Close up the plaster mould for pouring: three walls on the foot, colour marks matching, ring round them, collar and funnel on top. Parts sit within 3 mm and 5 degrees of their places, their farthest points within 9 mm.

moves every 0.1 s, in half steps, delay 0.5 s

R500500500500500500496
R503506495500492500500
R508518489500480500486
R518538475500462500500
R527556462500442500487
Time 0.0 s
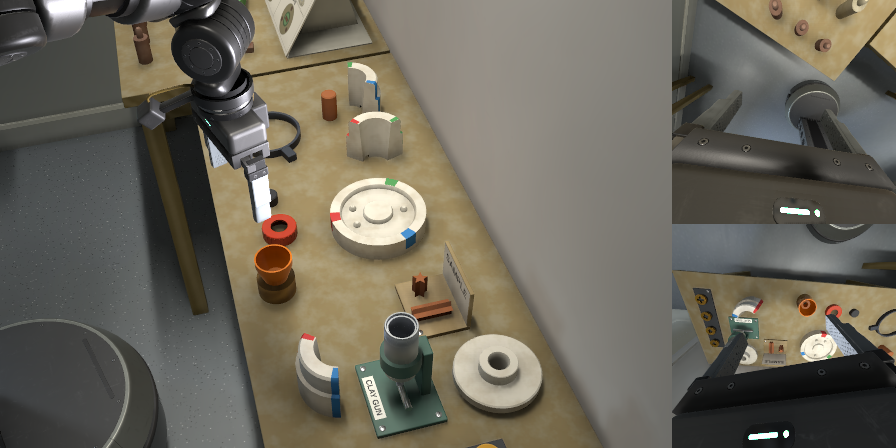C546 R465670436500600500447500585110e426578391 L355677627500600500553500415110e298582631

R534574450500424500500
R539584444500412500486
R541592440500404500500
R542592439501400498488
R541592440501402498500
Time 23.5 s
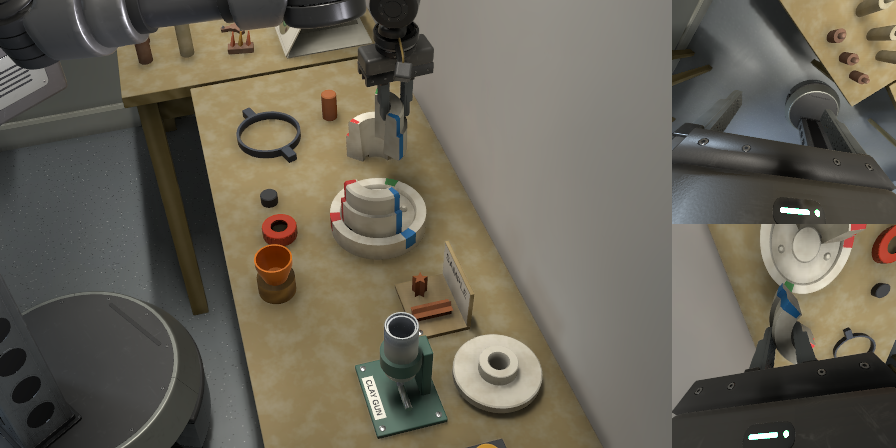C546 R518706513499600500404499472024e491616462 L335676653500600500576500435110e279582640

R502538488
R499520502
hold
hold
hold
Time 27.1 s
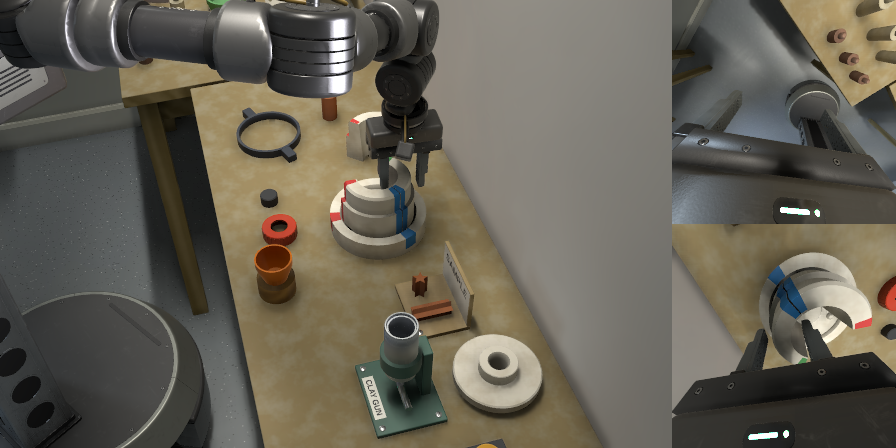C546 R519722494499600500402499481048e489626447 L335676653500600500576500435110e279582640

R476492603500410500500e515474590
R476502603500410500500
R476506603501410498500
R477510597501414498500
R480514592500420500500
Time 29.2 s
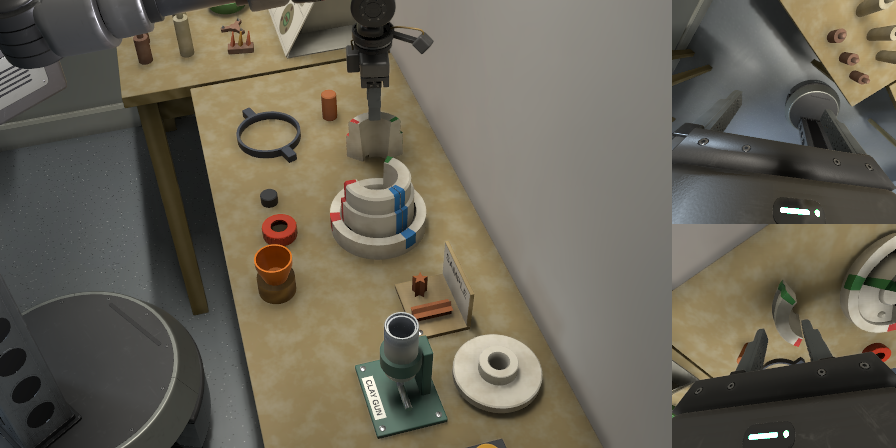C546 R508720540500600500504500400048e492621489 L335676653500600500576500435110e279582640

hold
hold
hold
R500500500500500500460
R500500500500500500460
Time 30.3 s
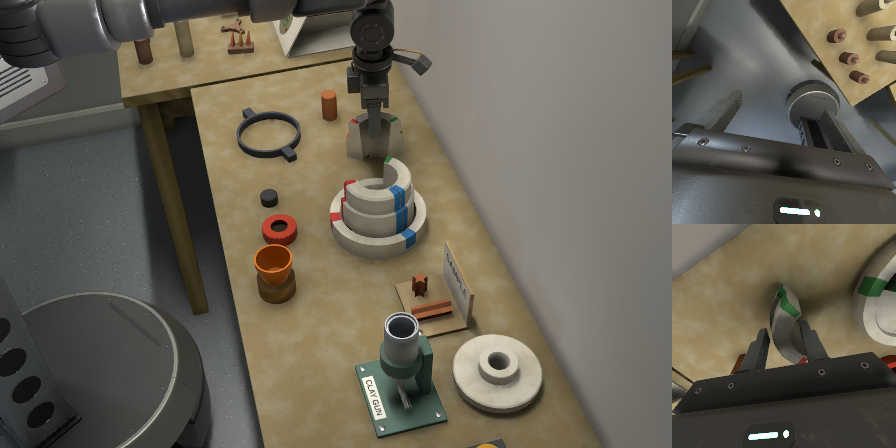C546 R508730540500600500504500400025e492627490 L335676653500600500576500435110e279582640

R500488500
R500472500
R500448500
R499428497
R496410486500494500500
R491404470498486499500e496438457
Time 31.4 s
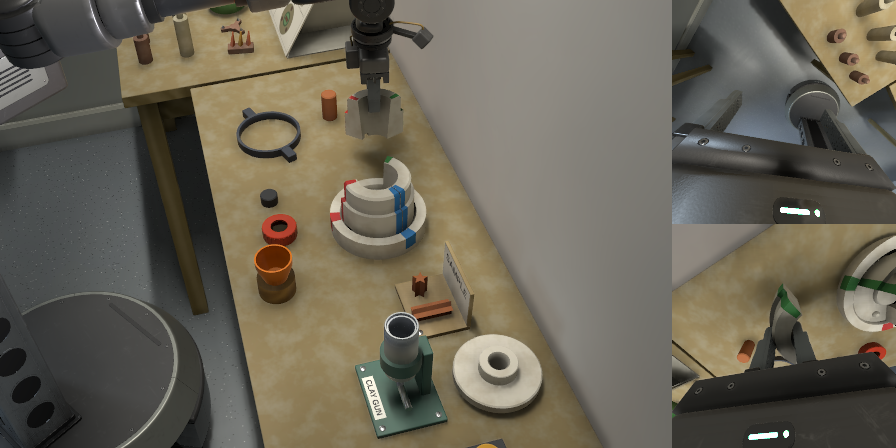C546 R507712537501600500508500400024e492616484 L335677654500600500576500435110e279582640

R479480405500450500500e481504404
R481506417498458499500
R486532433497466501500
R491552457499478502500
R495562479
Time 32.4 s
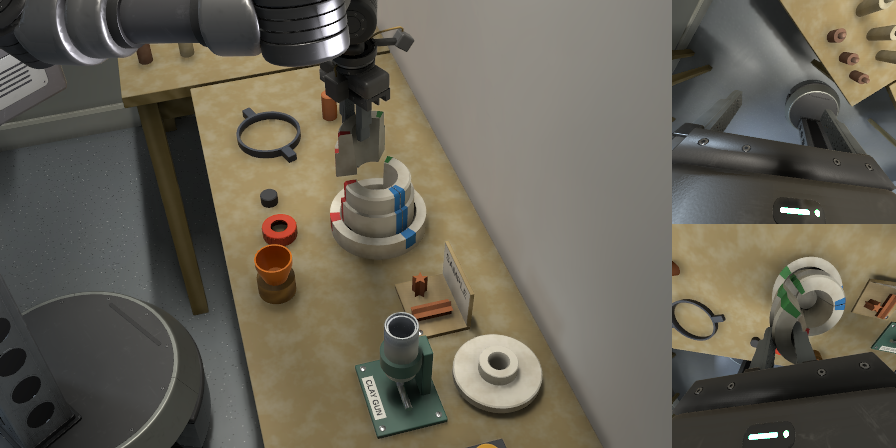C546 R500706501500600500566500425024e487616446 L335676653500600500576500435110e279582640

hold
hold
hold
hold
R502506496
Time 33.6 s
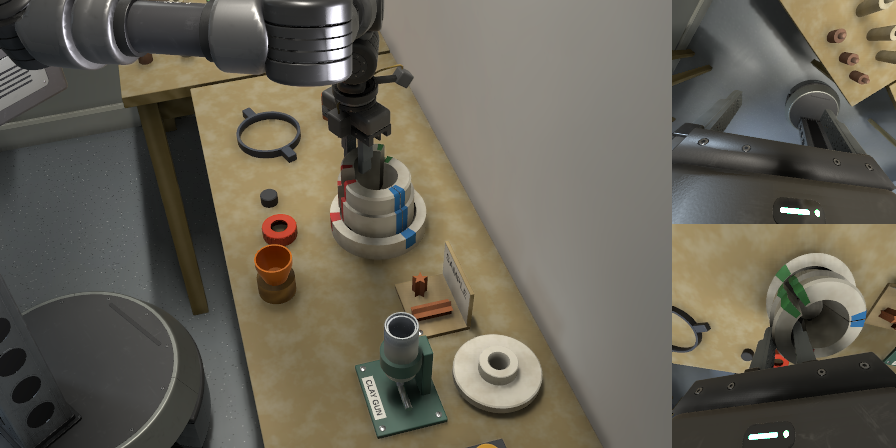C546 R501719500500600500566500425024e489624447 L335676653500600500576500435110e279582640

R498500499
R498500499500502500500
hold
R498500499500500500500
R500502500500500500525
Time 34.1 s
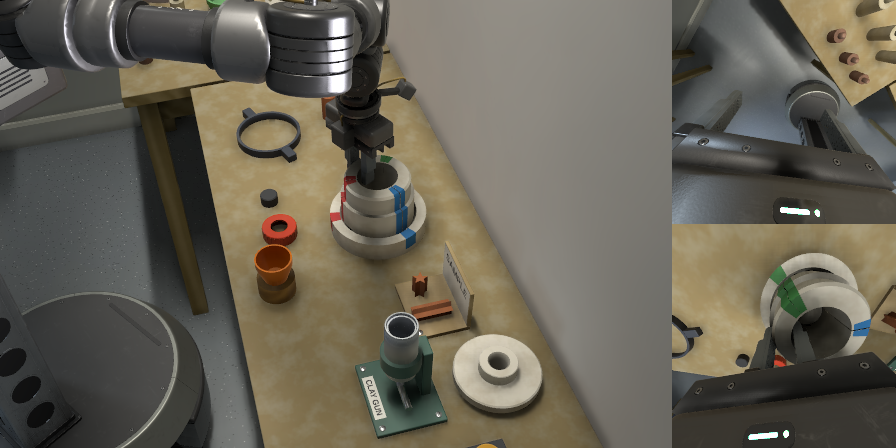C546 R502723499500600500566500425024e489626447 L335676653500600500576500435110e279582640

hold
hold
R500500500
hold
hold
hold
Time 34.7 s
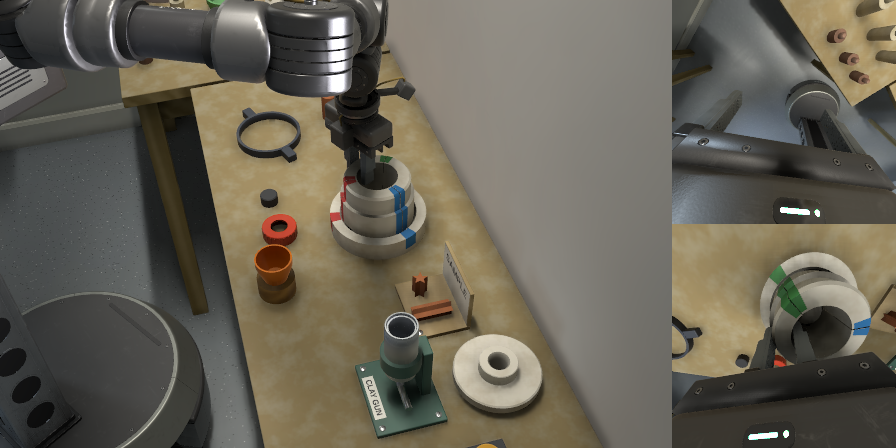C546 R502723499501600499566499425034e489626447 L335676653500600500576500435110e279582640

hold
R500486500
R497470501500498500500
R491450509500490500500
R482440520500478500500
R461454547500450500500
R440480570499422502500
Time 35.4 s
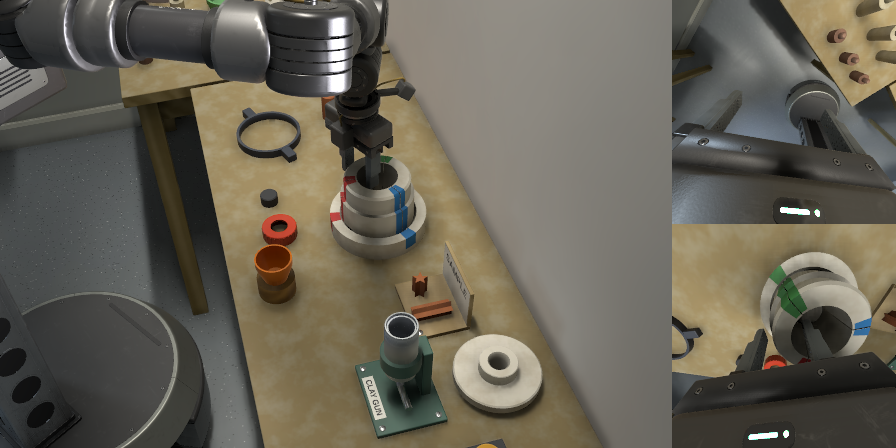C546 R502722499501600499566499425049e489626447 L335676653500600500576500435110e279582640

R428506584499406502500e520482586
R427518585499406502500
R427524581500408500500
R428528579502410501500
R434534576502416501500
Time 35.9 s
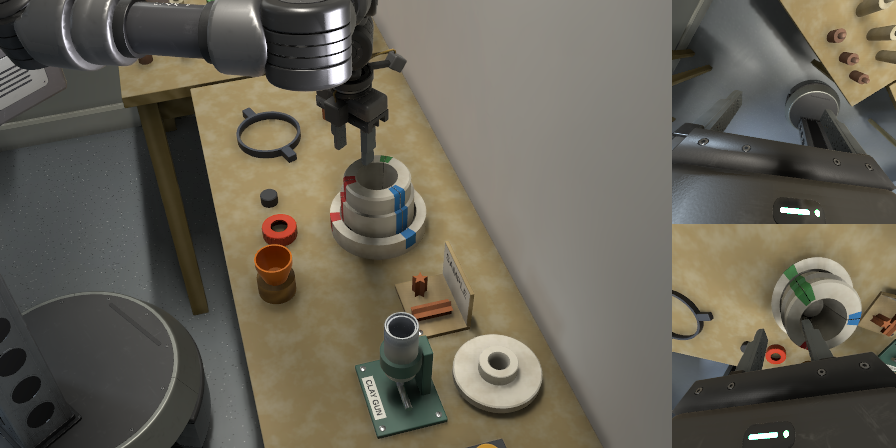C546 R496712506501600500582499443049e490621452 L335676653500600500576500435110e279582640

R440542570499424502500e502518598
R454552552499440502500e498526580
R467560537502458501500e496532559
R483552518502478501500
R494538506
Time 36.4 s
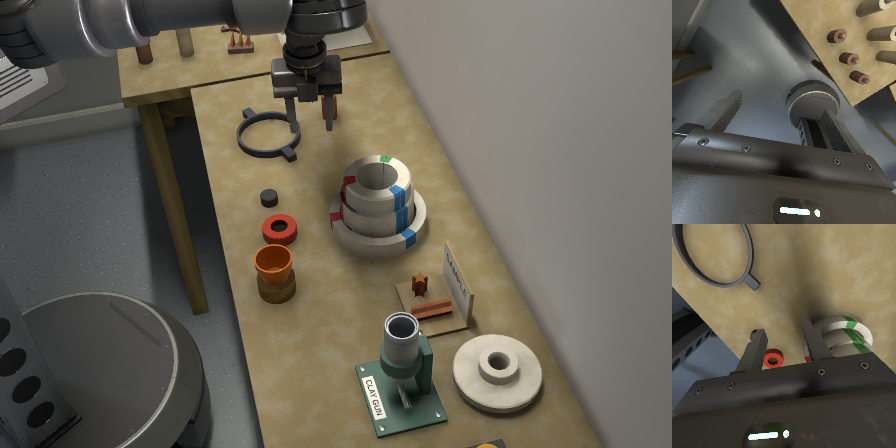C546 R478717526501600500598500520049e493621477 L335676653500600500576500435110e279582640

R500520500
hold
R500500500
hold
hold
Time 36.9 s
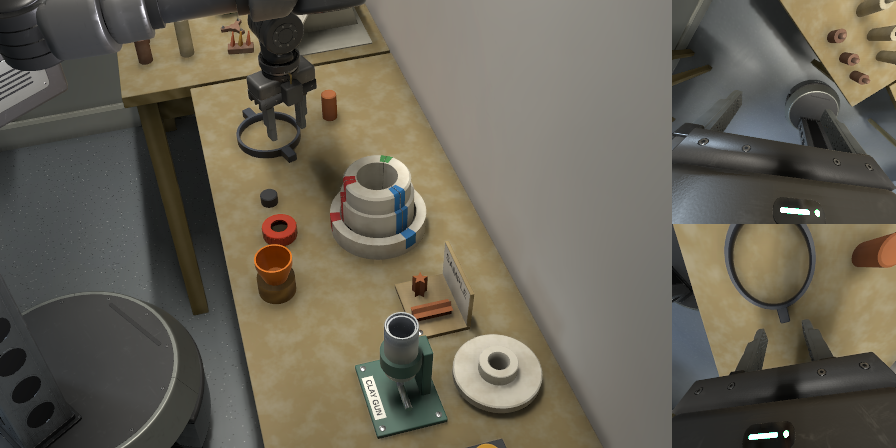C546 R469730537500600500582500557049e492628491 L335676653500600500576500435110e279583639

R500514500
R500528500
R500540500
R500542500
R500540500
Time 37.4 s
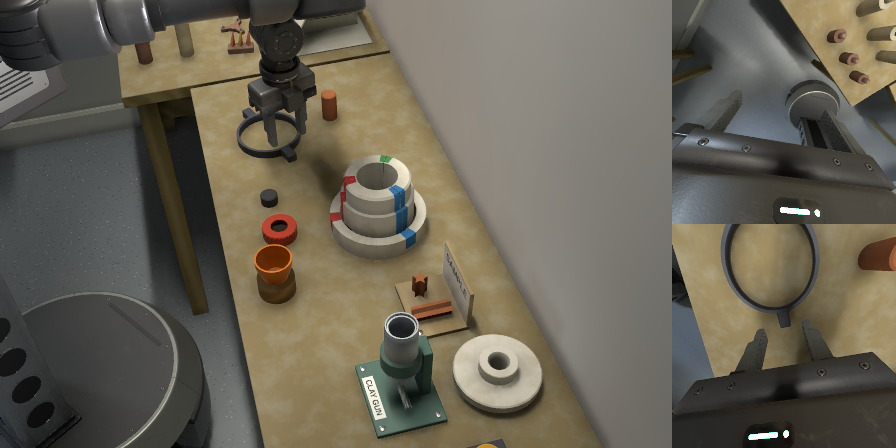C546 R469732537500600500582500557049e492629491 L335676653500600500576500435110e279583639

R500534500
R500520500501500498500
hold
hold
R498498499500500500460
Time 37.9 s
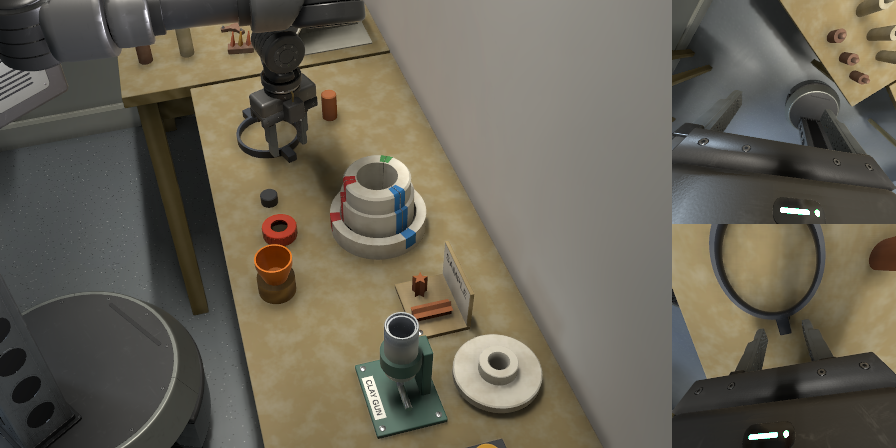C546 R469740537500600500582500557049e492635493 L335676653500600500576500435110e279583639

R500500500500500500460
R500500500500500500460
R500500500500500500460
R500500500500500500468
hold
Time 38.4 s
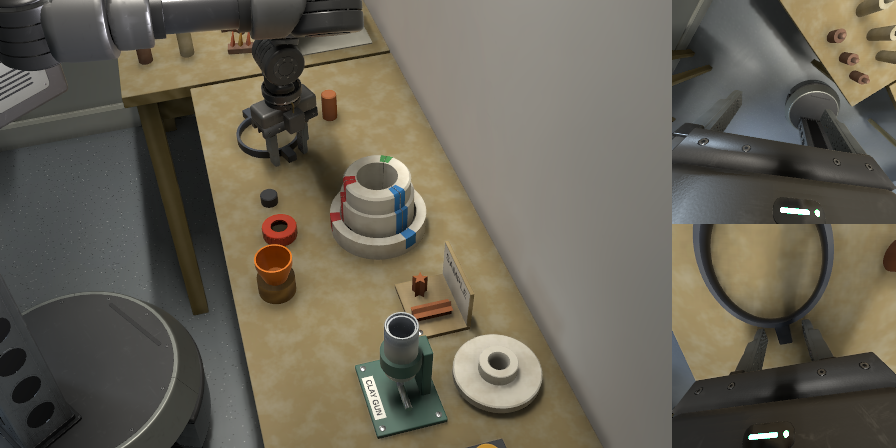C546 R468743537500600500582500557049e491637493 L335676653500600500576500435110e279583639

hold
hold
hold
hold
R500486500
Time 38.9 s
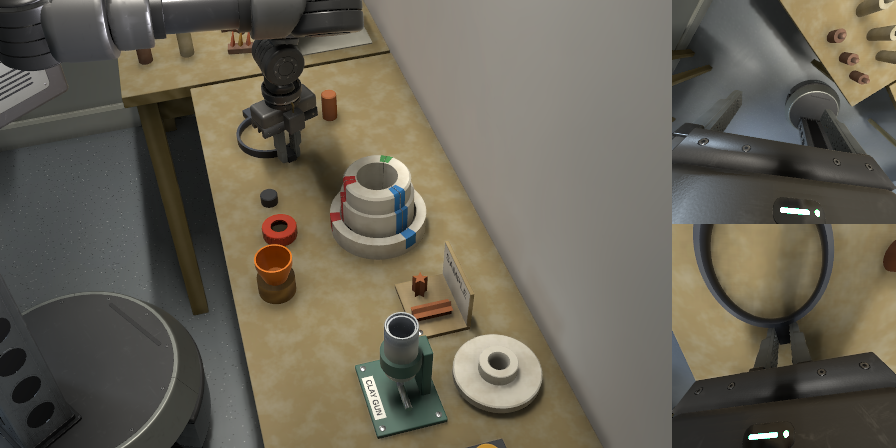C546 R469743537500600500582500557017e491637493 L335676653500600500576500435110e279583639

R501470498
R500444500
R500426496500502500500
R507410483500514500500e504438463
R515406463499530502500e503432445
R524418438499552502500e502448417
R535434419500568500500e500464391
R540456405500578500500
R542462400500582500500
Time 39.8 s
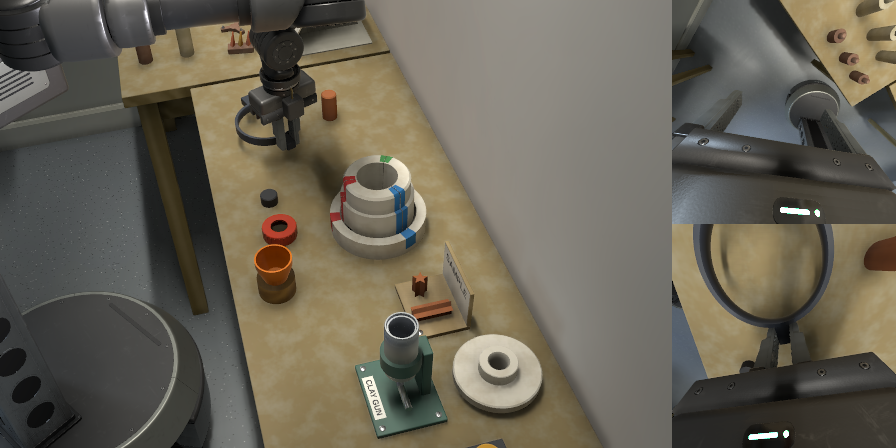C546 R469731536501600501583499556017e492628489 L335676653500600500576500435110e279583639

R541466399499584502500
R542468400497584501500
R541470402498584499500
R542474405498580499500
R536482417500570500500
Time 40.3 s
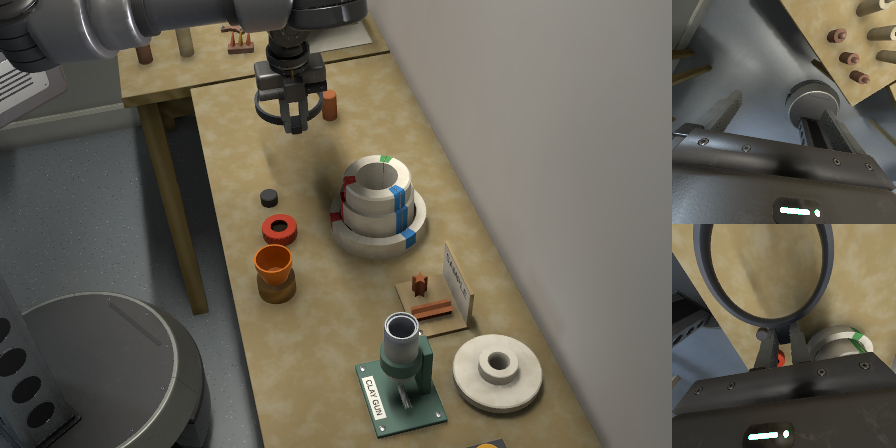C546 R477714518500600501600500506017e491620462 L335676653500600500576500435110e279583639

R531488430498558499500e469512436
R526498444498548499500e475506454
R522512455498540499500e480510465
R513524468498528499500
R507530483
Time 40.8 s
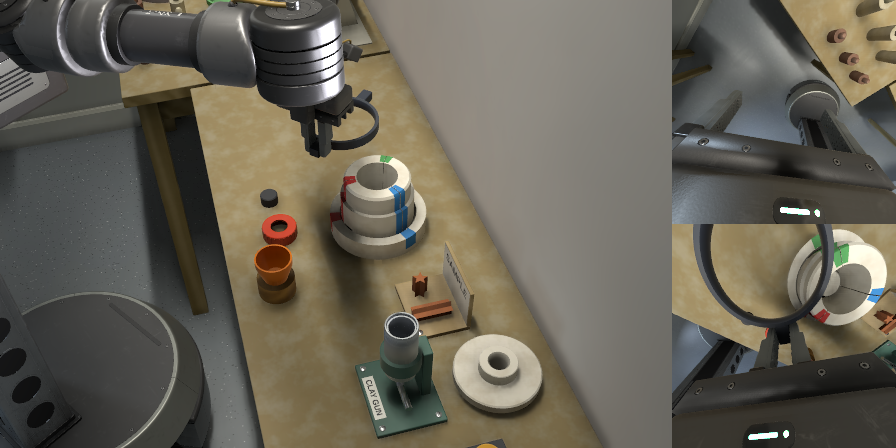C546 R487707494500600500579500439017e483625434 L335676653500600500576500435110e279583639

R503524495500504500500
R500512500
hold
hold
hold
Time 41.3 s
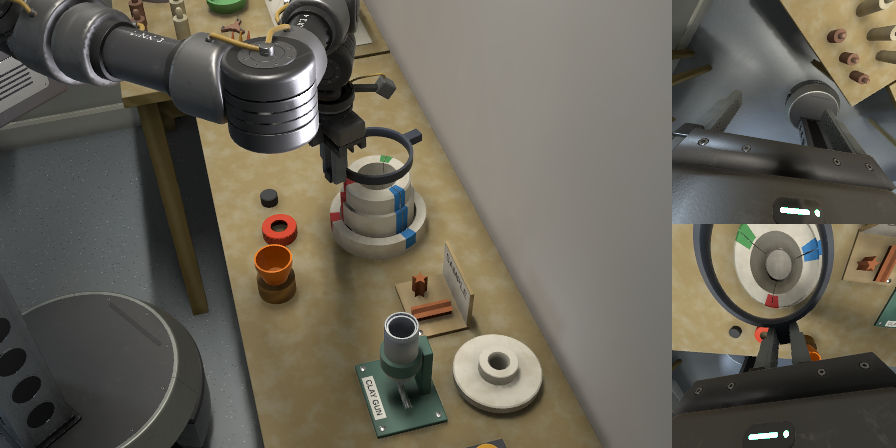C546 R492710482500600499553499415017e479627426 L335676653500600500576500435110e279583639

R500512500
R499524502501498498500
R499528502
R499524502
R500522500
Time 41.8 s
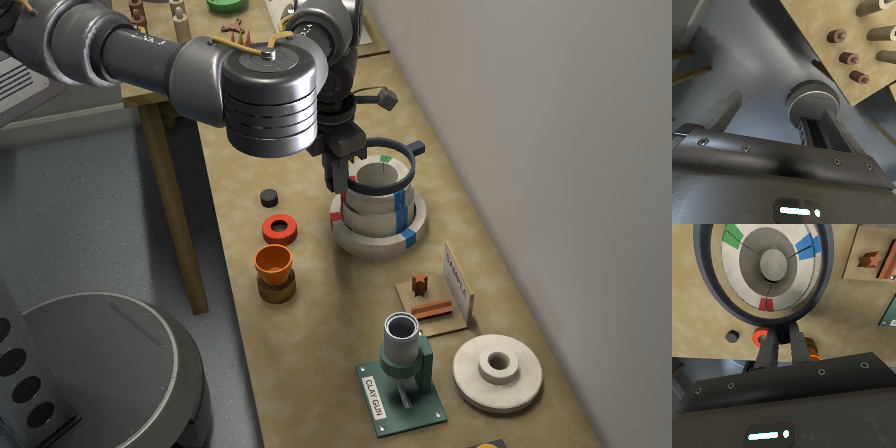C546 R492711482500600499553500415017e479628426 L335676653500600500576500435110e279583639

R500518500e504510500
R498514499
hold
hold
hold
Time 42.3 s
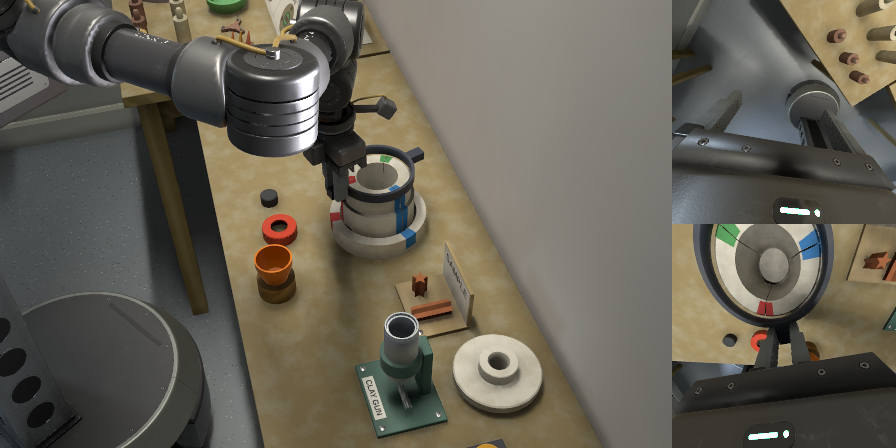C546 R492717482501600500553499415017e480628427 L335676653500600500576500435110e279583639

R498508499
R498514499
hold
R498506499
hold
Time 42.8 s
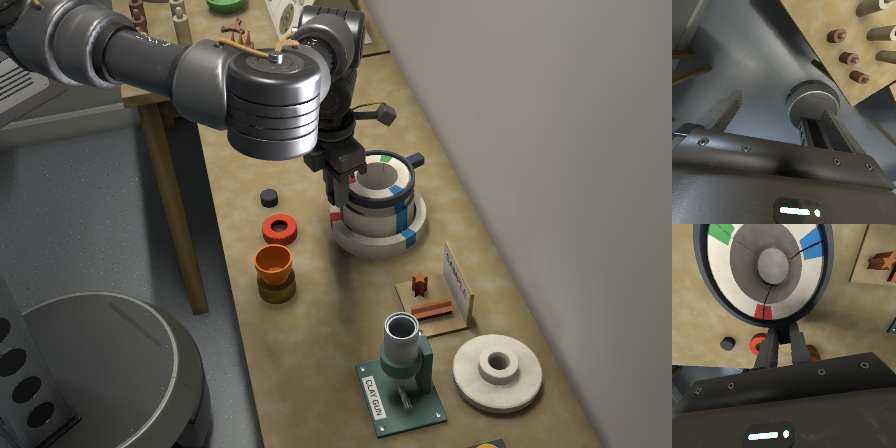C546 R492719482501600500553499415017e480630427 L335676653500600500576500435110e279583639

hold
R498502499499500502523
hold
hold
hold
hold
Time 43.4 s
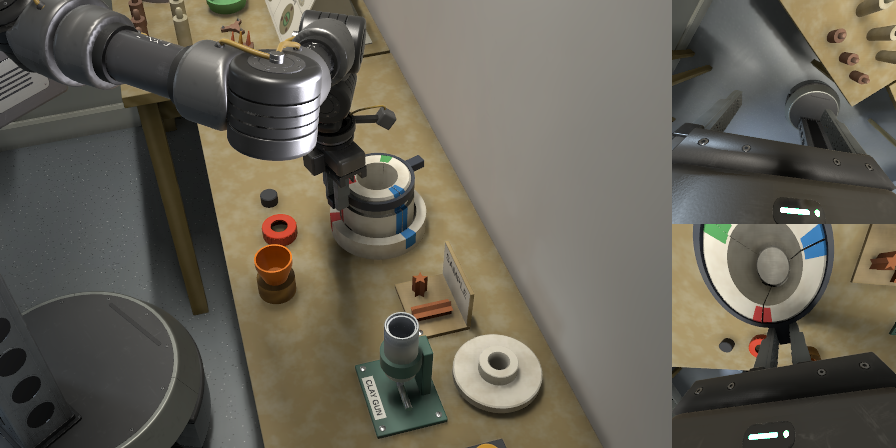C546 R492720482502600500553499415017e480630427 L335676653500600500576500435110e279583639

hold
hold
hold
R500486500500500500509
R502472501500504500526
R506460506499518502500
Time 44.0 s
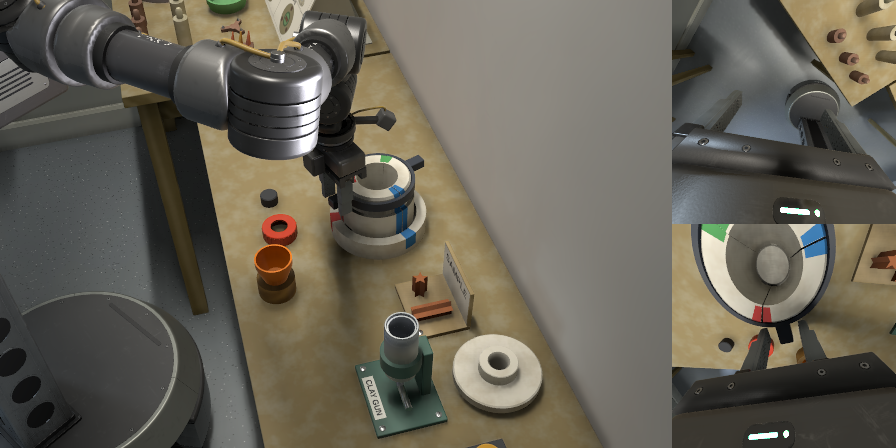C546 R492721482501600500553500415040e480630427 L335676653500600500576500435110e279583639

R511462508499538502523
R524474515500564500500
R531490519500588500511
R534498521500598500500
R536500522500600500511
R536500522500600500500
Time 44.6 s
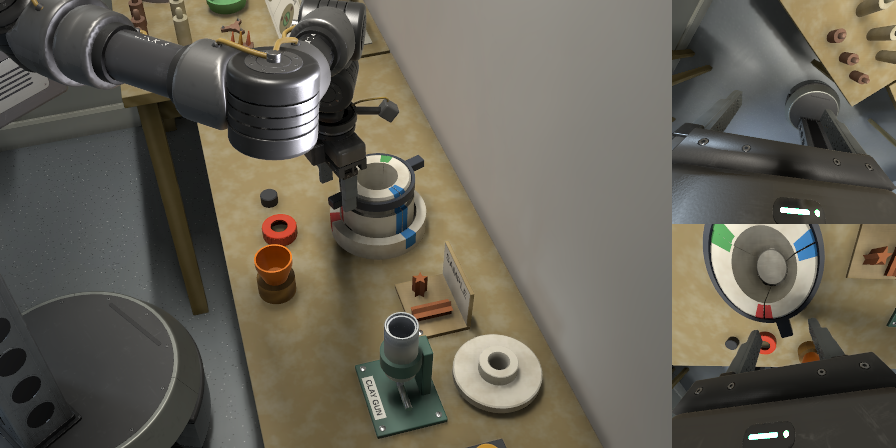C546 R493714483500600500542500409077e480629427 L335676653500600500576500435110e279583639

R536500522500600500509
R533500518500592500500
R528502515500582500500e510490524
R519512510501556498500
R511522508501532498500
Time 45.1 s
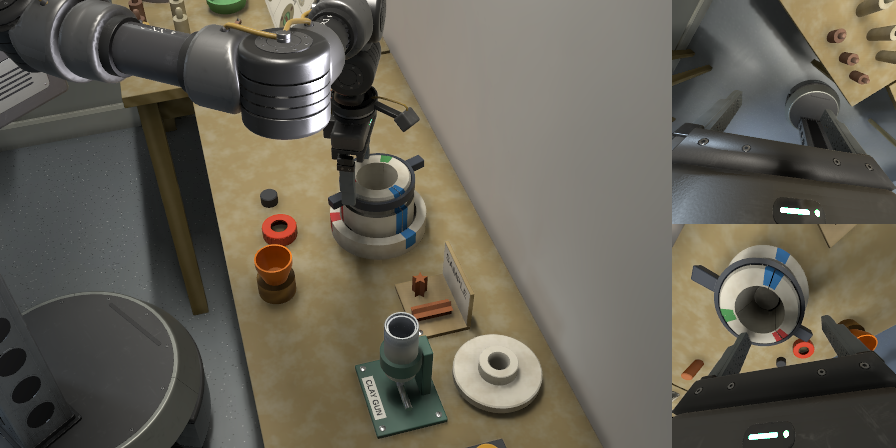C546 R503713488500600500455500411106e483627434 L335676653500600500576500435110e279583639

R504530502500514500500
R500530500
R498530499
R499534497
R499532497
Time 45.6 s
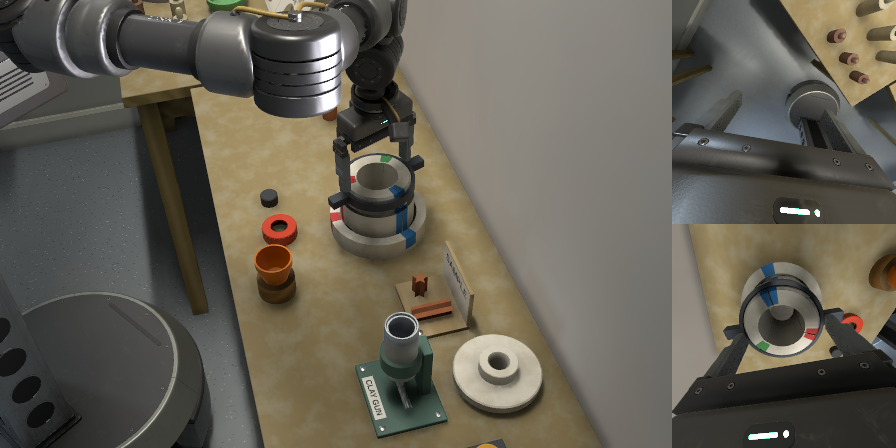C546 R508715491500600500417500445108e486626439 L335676653500600500576500435110e279583639

R499530497
hold
hold
hold
hold
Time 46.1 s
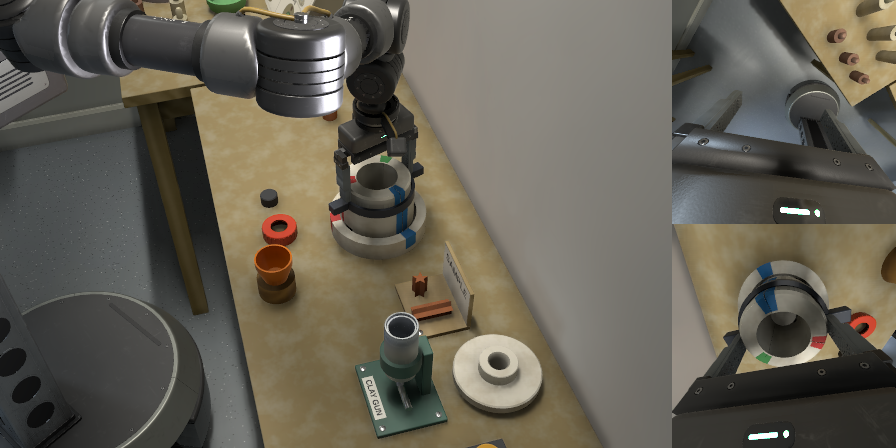C546 R508720492500600500415500447108e487627441 L334676653500600500576500435110e279583639

hold
R499526497 L506494501
R499514497e500490500 L507480499e500482500
R499494497e500470500 L507464499e500464500
R499472497e500456500 L504450500e501450498
R499450497e499452497 L500446500e499450497
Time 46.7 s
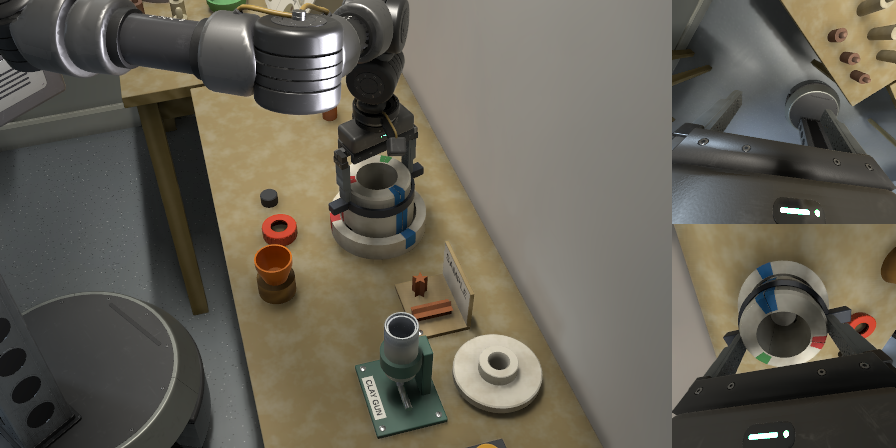C546 R508720492500600500415500447108e487627441 L334677653500600500576500435110e279583639

R497444501e499452497 L496448500e499452497
R497454501e500458500 L496458500e500458500
R500472500e501464503 L500474500e502466505
hold
hold
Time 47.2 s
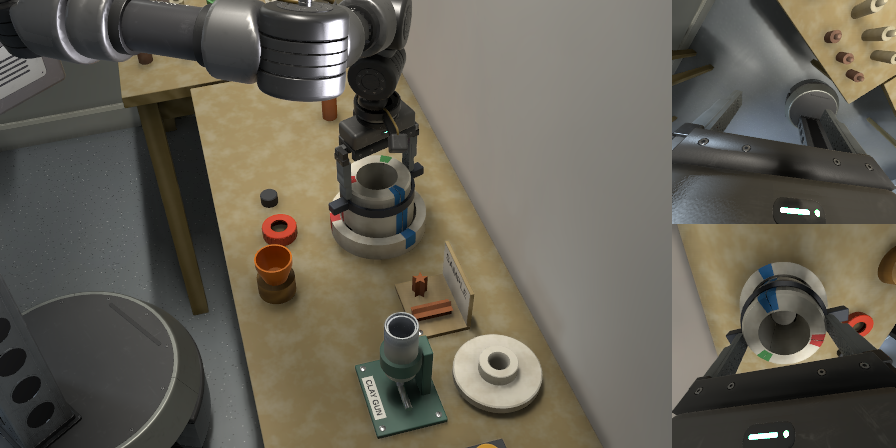C546 R508714491500600500416500446108e487620441 L335666653500600500576500435110e279574639

hold
hold
hold
B501500499
B509500493
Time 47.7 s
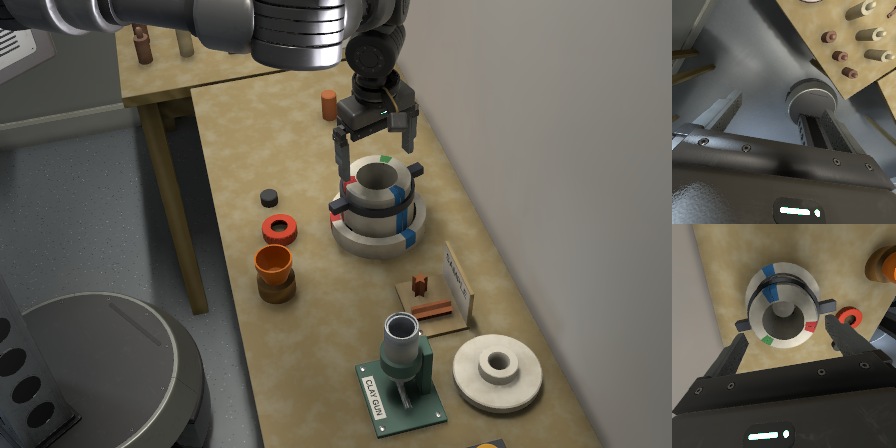C546 R508710491500600500416500446108e487613442 L335662653500600500576500435110e279568640

B523500481
R503502504 L504502505 B538499465
R506506506 B546497451
R508508502 B544497453
L506500497 B534498464
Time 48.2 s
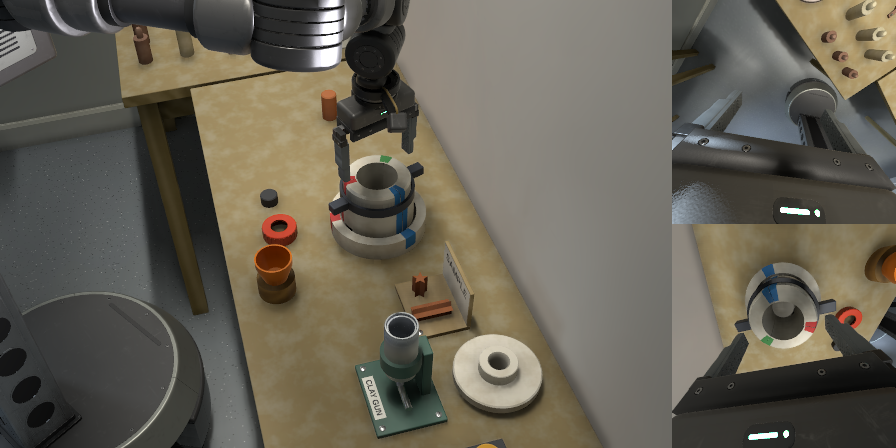C546 R509709492500600500416500446108e488613443 L335661654500600500576500435110e280568640

B516498480
L484494491
R487490495
hold
L503502504
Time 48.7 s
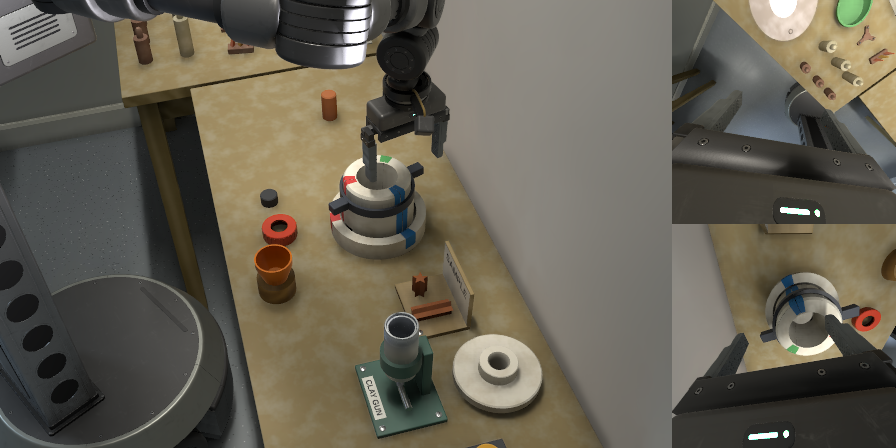C546 R522710490499600500410499456108e494613441 L367662670499600500569500427110e309568661

hold
hold
hold
R495496497
hold
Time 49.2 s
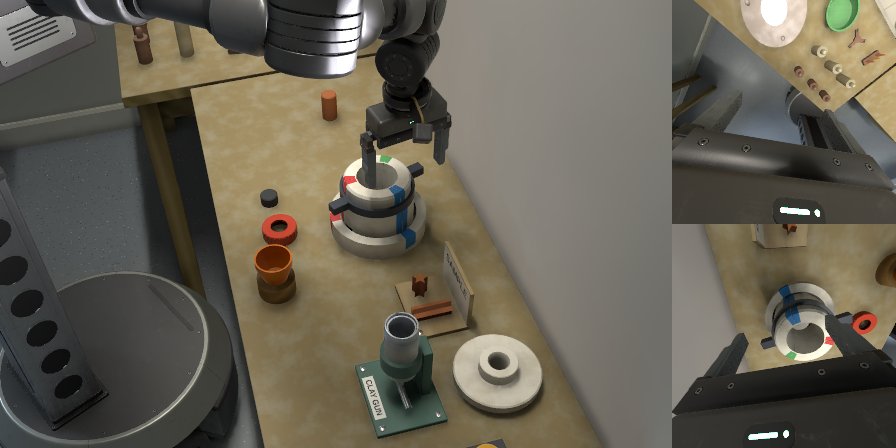C546 R520709486500600500410500457108e493613439 L369661669500600500567500426110e312568662

hold
R507504488 B500500500
R512504470500498500497
R518506441
R526508423500496500500
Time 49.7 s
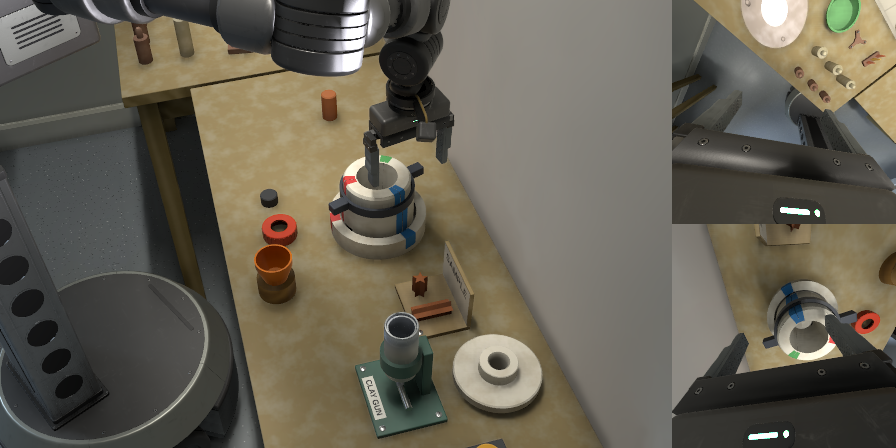C546 R520709487500600500410500457108e493613440 L368661668500600500567500426110e311568662

R535512405500496500495
R540512397500496500491
R540514392500496500500
R539514389498496499495
R539514389498496499500
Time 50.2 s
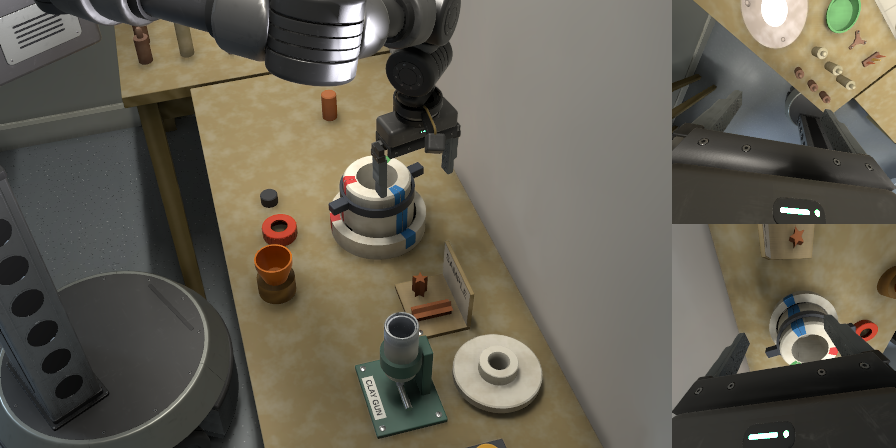C546 R524710477500600500410500456105e490615435 L368661669500600500567500426110e311568662

R541512390498494499495
R542512389
R541514390499494497496
R540518392
R536522399498496499497
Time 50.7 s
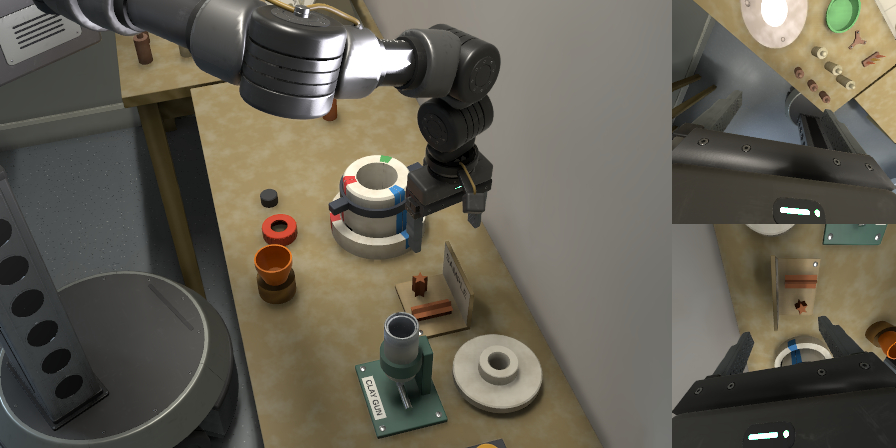C546 R534714450499600500412499452091e485618427 L368661669500600500567500426110e311568662

R533532413498496499500e537554558
R527542433e529574564
R515546460500498500500e517568548
R507538488
R501522498
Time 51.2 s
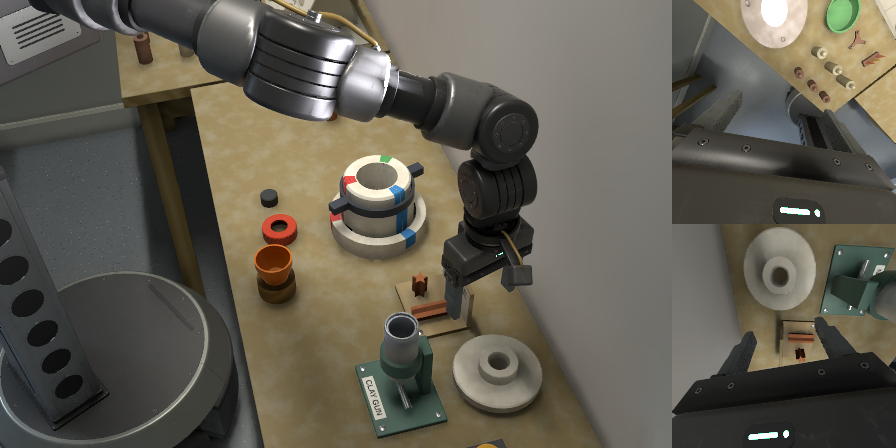C546 R544718423500600500414500449079e489621433 L368661669500600500567500426110e311568662

hold
hold
R499502502
hold
hold
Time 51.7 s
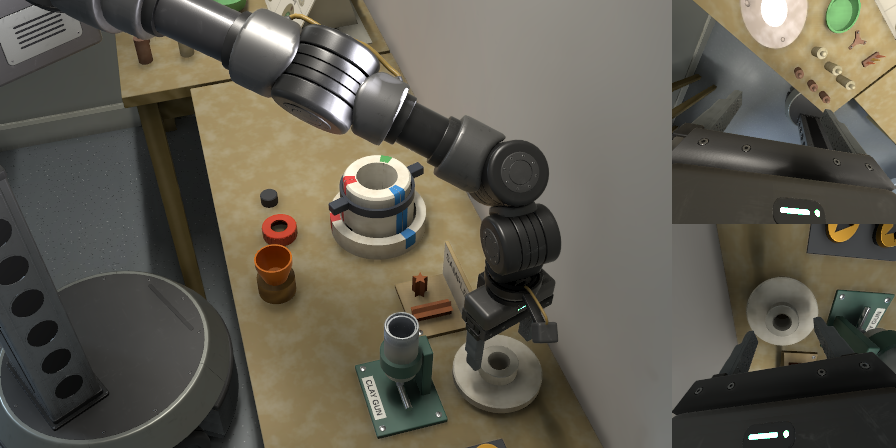C546 R548727414499600500415500447079e493634443 L369661669500600500567500426110e311568662

R503510504
R504522505
R503534506
R502536501
R502536501
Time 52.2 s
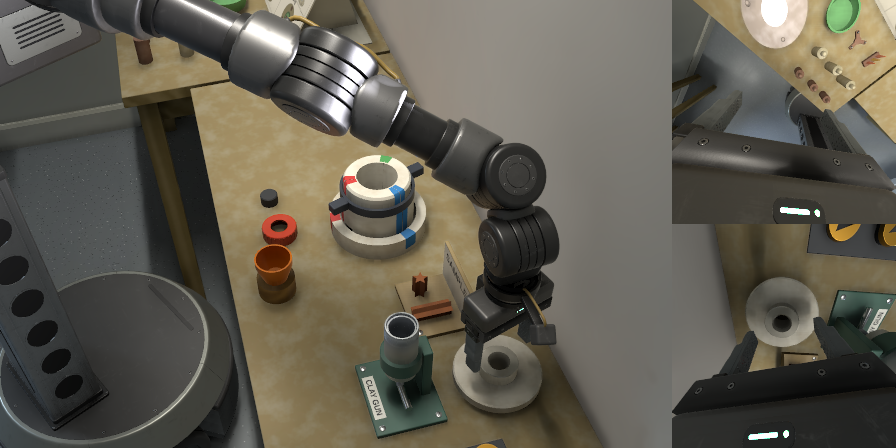C546 R548727414500600500415500447079e493634443 L368661669500600500567500426110e311568662

R501530498
R500518500
hold
hold
R500500500498500499460
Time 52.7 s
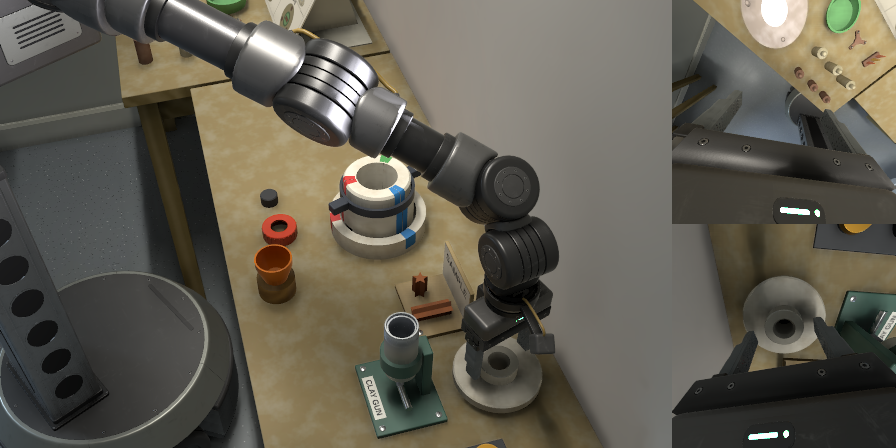C546 R549735414500600500415500447079e492643446 L368661669500600500567500426110e311568662

R500500500500500500460
R500500500500500500460
R500500500500500500460
R500500500500500500460
R500498500500500500490
R498498499500500500490
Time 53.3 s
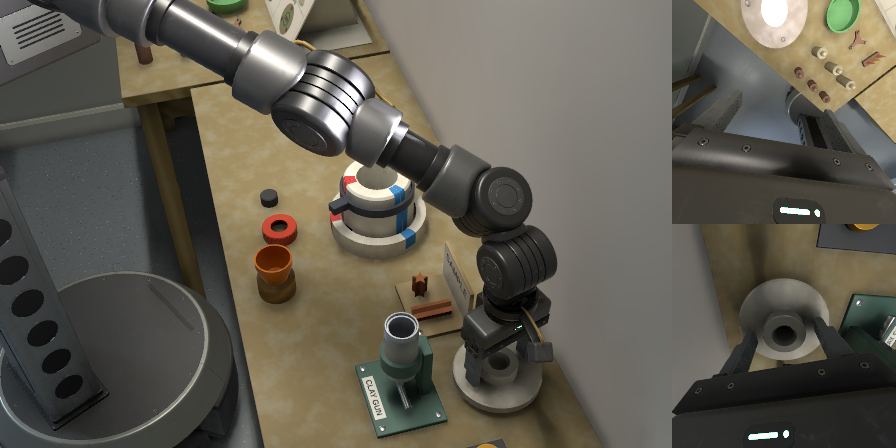C546 R549737414500600499415500447079e492646447 L368661669500600500567500426110e311568662

R498498499500500500490
hold
hold
hold
hold
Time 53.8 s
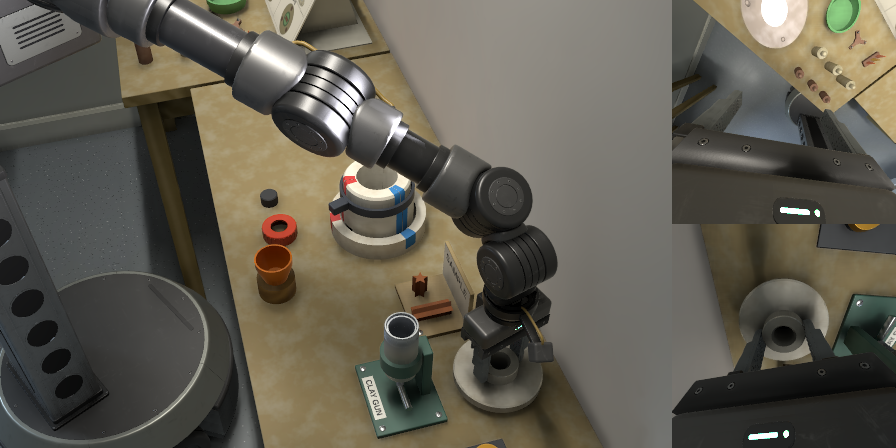C546 R549737414500600500415500447052e492646447 L368661669500600500567500426110e311568662

hold
hold
hold
R499496502
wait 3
R500482500
R500466500
R500440500
R498418504
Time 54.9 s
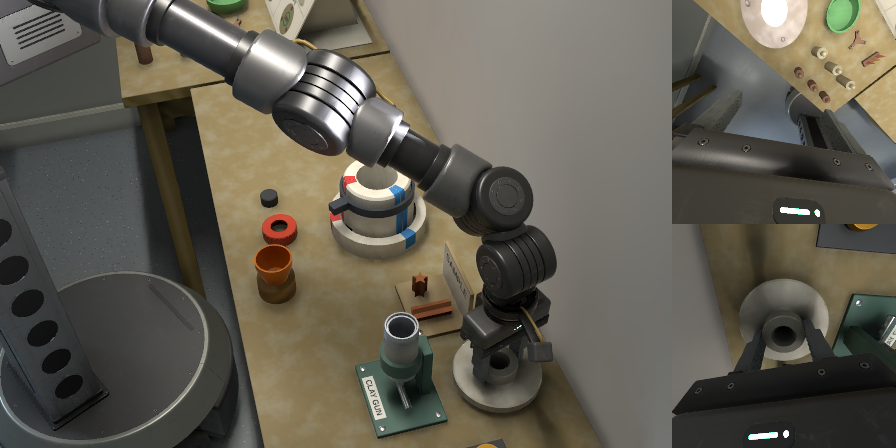C546 R549737414500600500415500447052e492645447 L369661669500600500567500426110e311568662

R487404520
R474404545
R459420571
R453438588
R450458598
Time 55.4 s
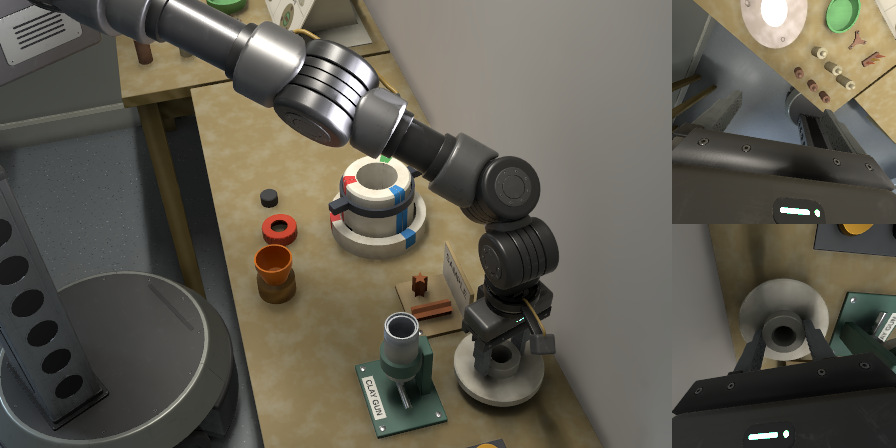C546 R549729415500600500415500447052e493635444 L369661669500600500567500426110e311568662

R449468604
R448474606
R446474605
R444474604
R444474604
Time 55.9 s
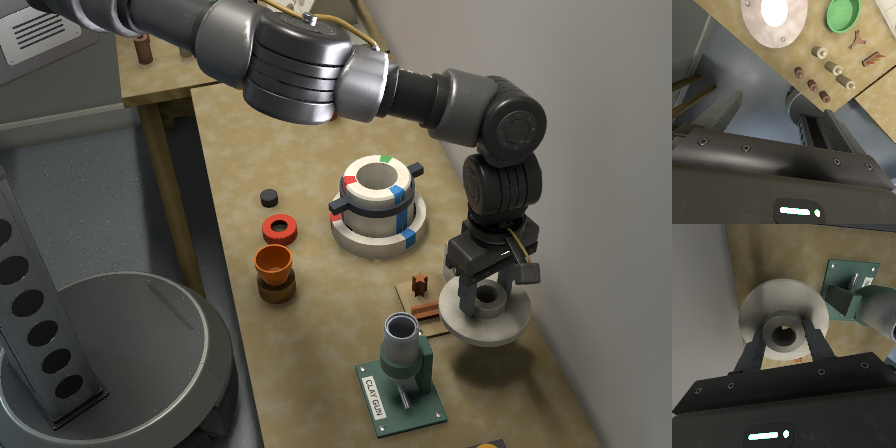C546 R541710429500600499415500447052e483619425 L368661669500600500567500426110e311568662

R446476605
R446476605
R446476605e529486534 Le500500500
R447478603
R451484596
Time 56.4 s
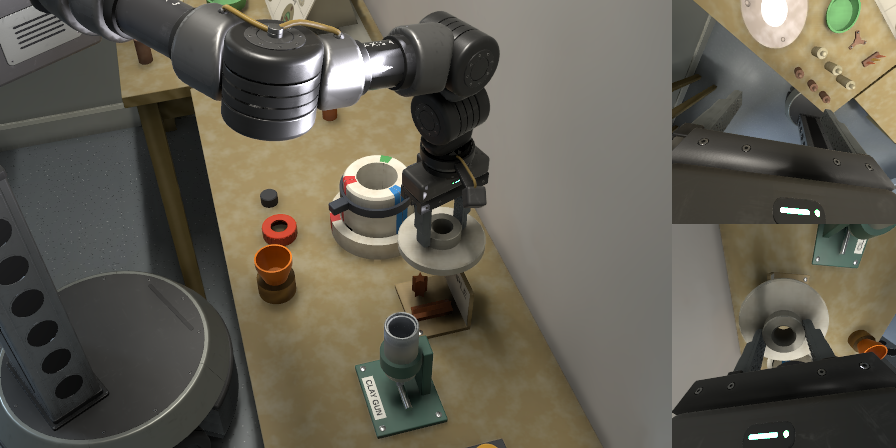C546 R527704454500600499415500447052e481618422 L368661669500600500567500426110e311568662

R454494586
R465510565
R475522546
R485528524
R493526508
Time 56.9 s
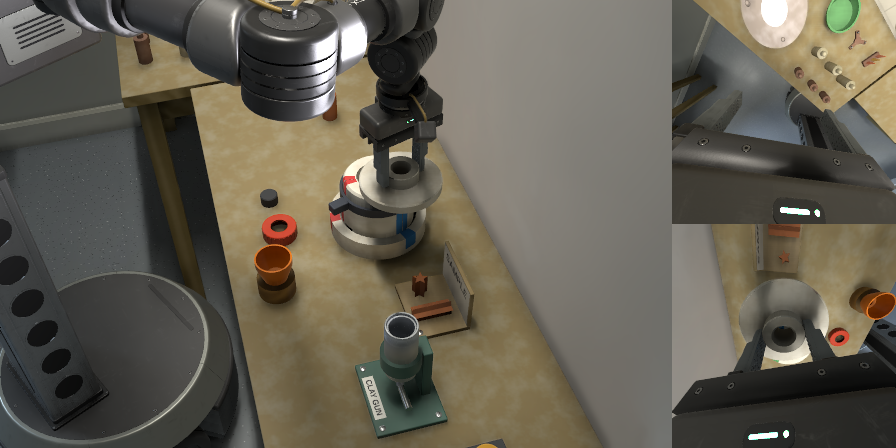C546 R513699482500600499415500447052e487615430 L368661669500600500567500426110e311567662

R497516501
hold
hold
hold
R502506501
